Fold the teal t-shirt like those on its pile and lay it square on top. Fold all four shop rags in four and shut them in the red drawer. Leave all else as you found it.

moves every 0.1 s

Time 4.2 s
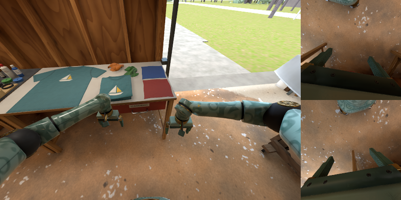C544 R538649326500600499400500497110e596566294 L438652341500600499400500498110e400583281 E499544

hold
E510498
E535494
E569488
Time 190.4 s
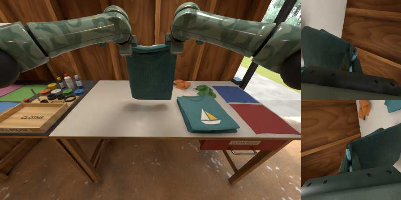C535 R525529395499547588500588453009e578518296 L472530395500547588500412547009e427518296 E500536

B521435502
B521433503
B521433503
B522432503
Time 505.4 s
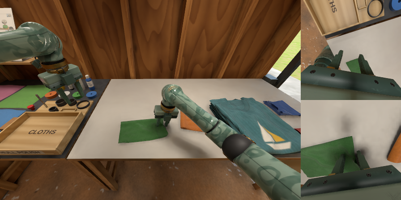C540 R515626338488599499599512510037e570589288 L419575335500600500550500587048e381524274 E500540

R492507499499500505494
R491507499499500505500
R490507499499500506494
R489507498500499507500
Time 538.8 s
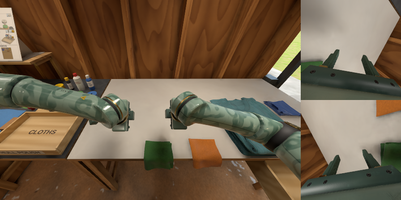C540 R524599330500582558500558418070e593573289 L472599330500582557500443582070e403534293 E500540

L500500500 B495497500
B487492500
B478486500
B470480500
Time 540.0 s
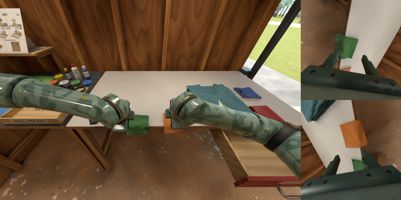C540 R524599330500582558500558418070e592573291 L472599330500582557500443582070e401534295 E500540

B466478500
B474484500
B483489500
hold
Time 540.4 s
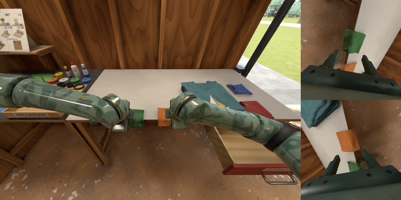C540 R524599330500582558500558418070e593574290 L472599330500582558500442582070e402534294 E500540

hold
hold
hold
hold
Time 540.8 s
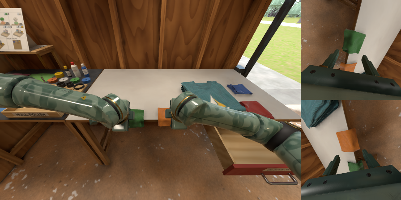C540 R524599330500582557500557418070e593573289 L472599330500582557500443582070e403534293 E500540

hold
hold
R500508499507500500500 L500508499507500500500
R501516498513500500500 L500515497513500500500
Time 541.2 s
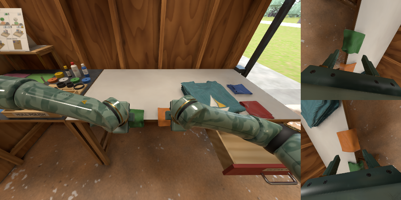C540 R524601330500578562500562422070e594575288 L472602330500578562500438578070e403535293 E500540

R501520497516500500500 L500519496516500500500
R501519497517500500500 L500518496516500499500
R501519496517500500500 L501519496517500499500
R501518496517500500500 L501518496517499500500
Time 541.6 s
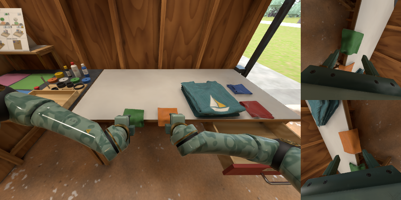C540 R525609328500564577500577436070e596584281 L472609329500564577500423564070e406546295 E500540

R501518496517500500500 L500518496517499500500
R501518496517500500500 L500518496516500500500e511533500
R500518496517500500500 L500518495516500499500e510534498
R500517496517500500500 L500518495516500499500e510536496
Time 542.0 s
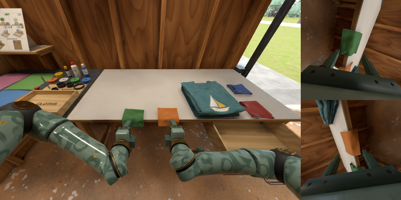C540 R525617327500541591500591459070e597590276 L472617327500541591500409541070e410560295 E500540

R500518495517500500500 L500519495517499500500e509538493
R500516496515500500500 L500516495516500500500e509534492
R500510497510500500500 L500510496510500500500
hold
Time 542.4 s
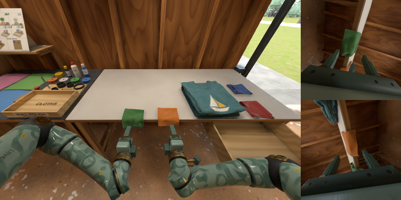C540 R525623325500525597500597475070e596594273 L472623325500524597500403524070e413573293 E500540

hold
hold
R501503507502500500504 L500504507502500500507e501503499
R502507515505500500507 L501509516505500500514e502507497
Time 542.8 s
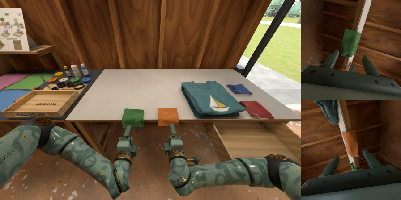C540 R525623326500523597500597477074e596594273 L472623326500523597500403523071e413574293 E500540

R502509520506500500500 L501512520506500500500e506508498
R501508520507500500503 L501511519506500500506e507508499
R501508519507500500500 L501511519507500500500e508508499
R502508519506500500500 L501511519506500500500e507509498
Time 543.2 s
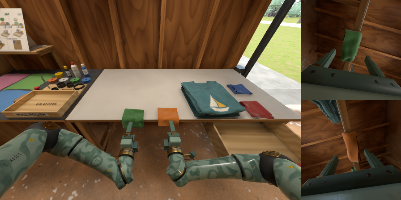C540 R526627335500513599500599487080e593594275 L472628335499514599500401514090e416577292 E500540

R501505518 L500507519e503505499
R500502517 L500503518501501500500e502500501
R500499518 L500500519e501497501
R500500518 L501500518e500499501
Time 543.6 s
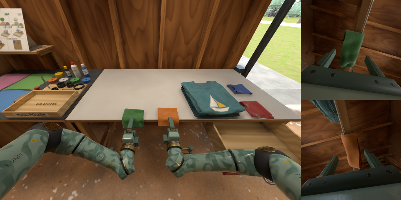C540 R526629344500511599500599489080e591592278 L472631344500510599500401510090e417578292 E500540

R500500518 L500500518e502498502
R500500518 L500500518
R500499518 L500500519
R500499516500500500493 L500500517500500500492
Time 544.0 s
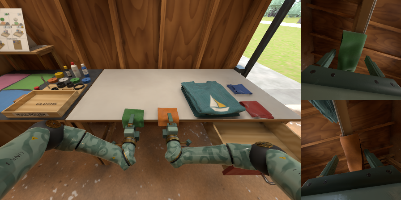C540 R526629351500511599500599489080e589590281 L472631352500510599500401510090e419577293 E500540

R500498508 L500497510
R500496500500500500497 L500494501500500500489
R500496495e502497501 L500494495
R500497494500500500497 L500495494500500500495
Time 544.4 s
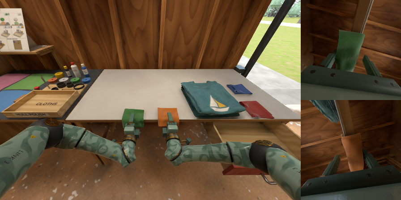C540 R526628352500511599500599489067e588589282 L472629353500510599500401510073e419576293 E500540

R500498493 L500497494
R500499493500500500496 L500497494500500500495
R500498495 L500497494
R500497496500500500495 L500497494500500500495
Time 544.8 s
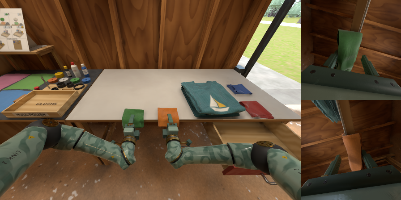C540 R526627350500511599500599489063e589589281 L472628351500510599500401510068e417576293 E500540

R500497496 L500498494
R500498496500500500495 L500497494500500500493
R500498497 L500497496
R500497497500500500495 L500496497500500500495
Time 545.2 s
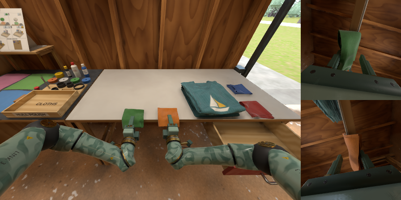C540 R526626348500511599500599489048e590589281 L472627348500511599500401511051e416576292 E500540

R500497497 L500496497
R500497497501500499491 L499496497500500500490
L499497498
R500498498500500500491 L500497498501500500489
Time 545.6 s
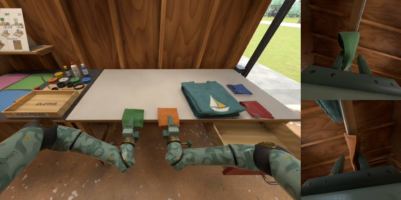C540 R526626347500510599500599490030e590590281 L472626347500511599500401511030e415576292 E500540

R500498498 L501497498
R500497498 L500497498
L500498499
hold
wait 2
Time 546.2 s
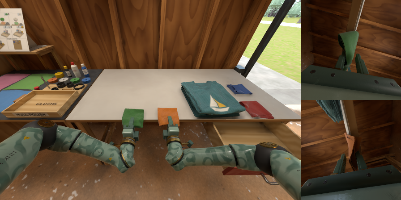C540 R526625347500511599500599489030e591589280 L472625347500510599500401510030e415576292 E500540

R500500500500500500496 L500500500500500500496
R500501500500500500491 L500501500500500500491
R500502500 L500502500
R500502500500500500496 L500502499500500500496
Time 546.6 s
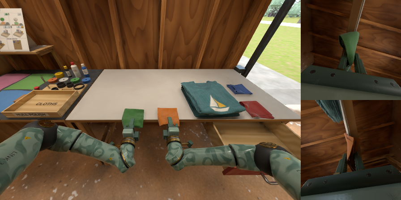C540 R526625347500511599500599489021e591590280 L472626347500510599500401510021e415576292 E500540

R500502500 L500501499
R500501500500500500493 L500501500500500500494
R500501500 L500501500
R500501500500500500495 L500502500500500500496
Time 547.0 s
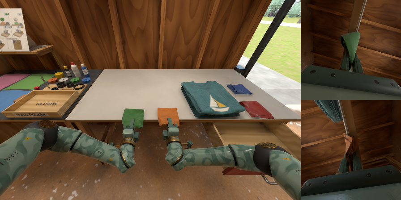C540 R526626347500511599500599489012e590590280 L472626347500510599500401510011e415576292 E500540

R500502499
R500501499500500500495 L500501500
R500501500500500500495 L500501500
R500501500500500500495 L500502499
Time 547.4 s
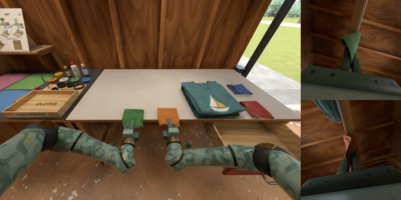C540 R526627347500511599500599489010e590590280 L472627347500510599500401510006e416577292 E500540

hold
hold
L500500500
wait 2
R500492499498500500500 L500493499497500500500
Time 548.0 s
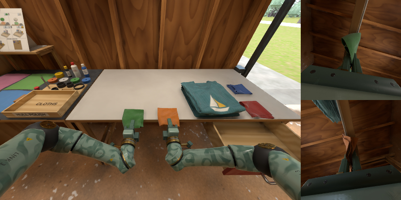C540 R526627347500511599500599489010e590590280 L472627347500510599500401510007e416577292 E500540

R500485498495500500500 L500486498494500500500
R500482498494500500500e508487506 L500482498493500500500
R500483498494500500500 L500482498494500500500
R500483498494500500500 L500482499494500500500
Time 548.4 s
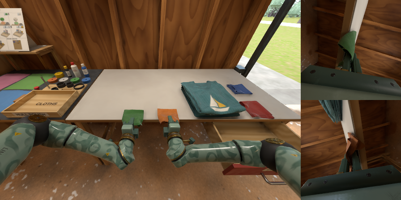C540 R526620346500520598500598480010e593586282 L472620346500520598500402520005e412571293 E500540

R500482497493500500500 L500482498494500500500e493481503
R500480494492500500500 L500481494492500500500e492480503
R500480491490500500500 L500480491490500500500e491480502
R500480489489500500500 L499480489489500501500e490481501
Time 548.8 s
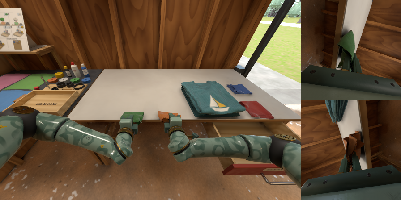C540 R526612344500532595500595468010e596582283 L472612344500532595500405532005e408564294 E500540

R500479489489500500500 L500479489489500500500e491480501
R500480489489500500500 L500479489489500500500
R500481489490500500500 L500481490490500500500
R500488493493500500500 L500488493493500500500
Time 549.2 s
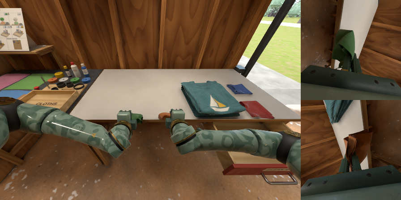C540 R526605340499545589500589455010e598578283 L472605340500545589500411545005e405555294 E500540

R500495497
L500499500
hold
hold
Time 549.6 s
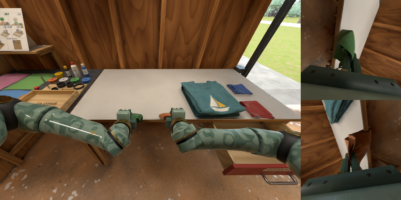C540 R526604339500547588500588453006e598578284 L472604339500547588499412547005e404554294 E500540

R500499499501500500490
hold
R500500500500500500500
hold
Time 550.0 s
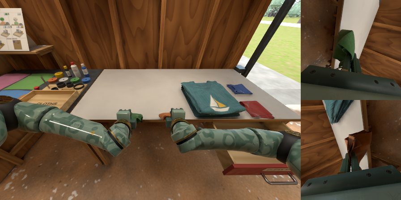C540 R526604339500547588500588453005e598578284 L472604339500547588499412547005e404554294 E500540

hold
hold
hold
hold
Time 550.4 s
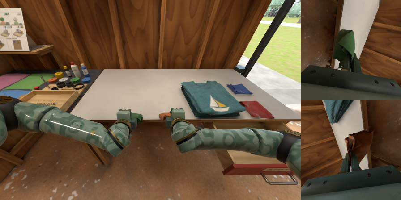C540 R526604339500547588500588453005e598578284 L472604339500547588499412547005e404554294 E500540

hold
hold
hold
hold
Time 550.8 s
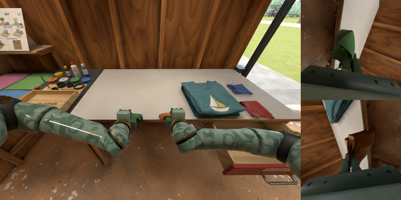C540 R526604339500547588500588453005e598578284 L472604339500547588499412547005e404554294 E500540

hold
hold
hold
hold
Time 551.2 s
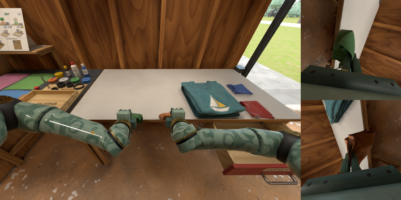C540 R526604339500547588500588453005e598578284 L472604339500547588499412547005e404554294 E500540

hold
hold
hold
hold
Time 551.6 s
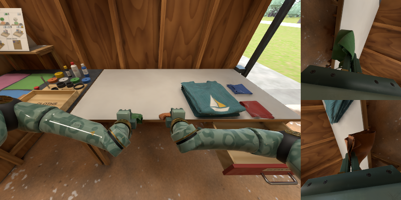C540 R526604339500547588500588453005e598578284 L472604339500547588499412547005e404554294 E500540

hold
hold
hold
hold
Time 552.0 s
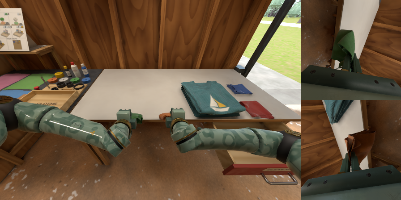C540 R526604339500547588500588453005e598578284 L472604339500547588499412547005e404554294 E500540

hold
hold
hold
hold
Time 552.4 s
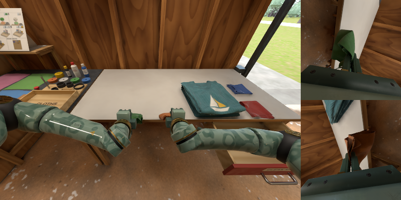C540 R526604339500547588500588453005e598578284 L472604339500547588499412547005e404554294 E500540

hold
hold
hold
hold
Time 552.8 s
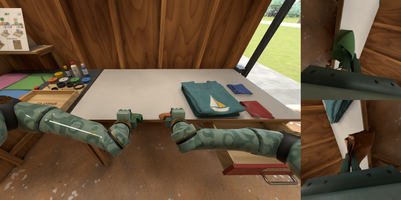C540 R526604339500547588500588453005e598578284 L472604339500547588499412547005e404554294 E500540

hold
hold
hold
hold
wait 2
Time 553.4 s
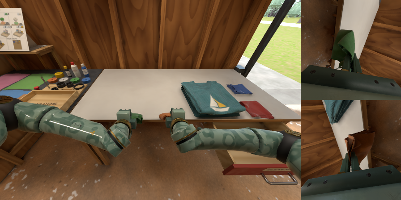C540 R526604339500547588500588453005e598578284 L472604339500547588499412547005e404554294 E500540

R499497494493500500500 L499497494494500501500
R498495489487500500500 L498495489487500501500
R497493486484500500500e496491507 L498494486484500500500
R498494486484500500500e495489508 L498494486484500500500
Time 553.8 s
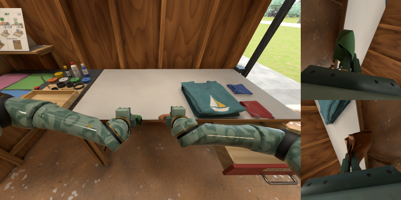C540 R525603336500559581500581441005e597576285 L472603336500559581500419559005e403550294 E500540

R498494486483500500500 L498494486484500500500
R497493486483500500500 L498494487483500501500
R497493485483500500500 L498493487483500501500
R498494486484500500500 L498493487485500500500
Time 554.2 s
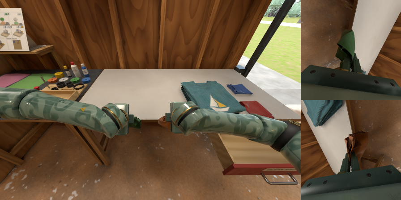C540 R525600330500576564501564424005e595571289 L471600330499577564500436577005e401543293 E500540

R499496491490500500500 L499495491490500500500
L500498496496500500500
L500500499
hold
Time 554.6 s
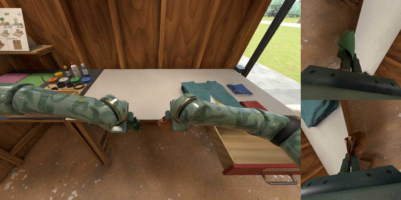C540 R524599328500582557501557418005e595568290 L471599328500582557500443582005e400540292 E500540

hold
R500499499
hold
B500497500
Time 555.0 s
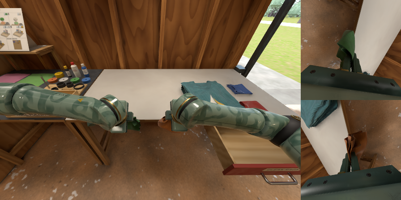C540 R524599328500582558501558418005e595568290 L471599328500582557500443582005e400540292 E500540

B500492500
B501485500
B501478500
B501471500
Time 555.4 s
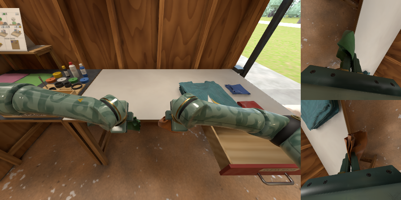C540 R524599328500582558501558418005e597568290 L471599328500582557500443582005e402541292 E500540

B501465500
B502460500
B502455500
B502450500
